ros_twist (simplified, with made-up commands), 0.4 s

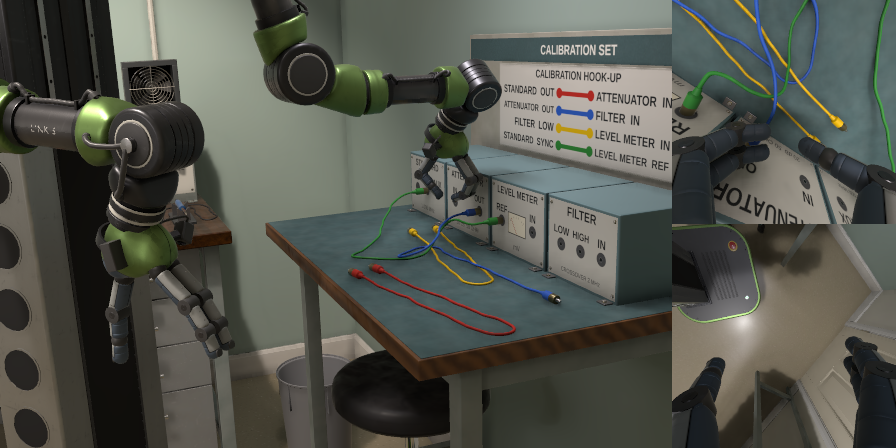R 216 -232 928, 22 -2 -97, 97 -9 23, 126, tips 0 -75 146, 12 74 147, -12 74 147. L 348 556 929, 2 5 -100, -96 29 -1, 26, tips 0 22 130, 12 -21 130, -12 -21 131. Base. Camera 707 -903 1257, -37 90 -24, 93 37 -5

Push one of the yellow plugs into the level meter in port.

right_twist: {linear: {x: 0.000, y: 0.000, z: 0.000}, angular: {x: 0.00, y: 0.00, z: 0.00}}
right_gripper: {position: 0.126}
right_thumb: {thumb_x: 0.000, thumb_y: 0.000, thumb_z: 0.000}
right_index: {index_x: 0.000, index_y: 0.000, index_z: 0.000}
right_middle: {middle_x: 0.000, middle_y: 0.000, middle_z: 0.000}
left_twist: {linear: {x: -0.040, y: 0.006, z: 0.006}, angular: {x: 0.11, y: -0.17, z: 0.64}}
left_gripper: {position: 0.026}
left_thumb: {thumb_x: 0.000, thumb_y: 0.000, thumb_z: 0.000}
left_index: {index_x: 0.000, index_y: 0.000, index_z: 0.000}
left_middle: {middle_x: 0.000, middle_y: 0.000, middle_z: 0.000}
cmd_vel: {linear: {x: 0.000, y: 0.000}, angular: {z: 0.000}}
